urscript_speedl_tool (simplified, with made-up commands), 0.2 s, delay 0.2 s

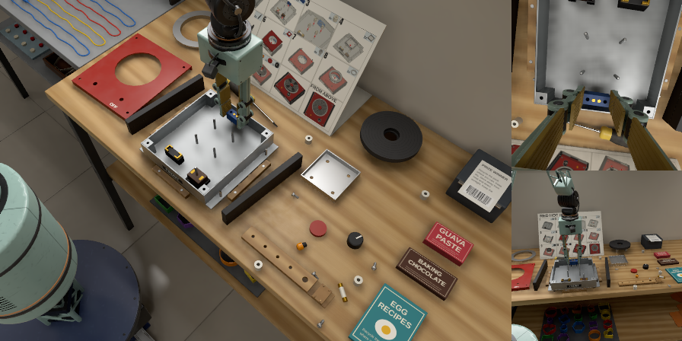R -55 883 748, 0 100 0, -74 0 67, 47. Base. Camera 947, 0 84 55, 100 0 0

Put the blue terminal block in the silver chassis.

speedl(in_tool([-0.002, 0.005, 0.023, 0.00, -0.06, 0.00]), a=5)
rq_move(199)
set_base([0.000, 0.000, 0.00])
